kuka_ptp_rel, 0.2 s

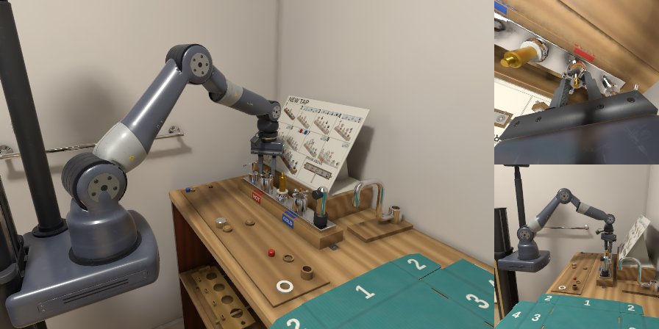R joints -14 53 59 0 68 -31, 615 138 111, 0 0 -100, -71 70 0, 32. Torso joints 550. Base. Camera 51 -730 510, 46 82 -34, 87 -49 -1

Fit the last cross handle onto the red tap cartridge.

GRIP(39.5)
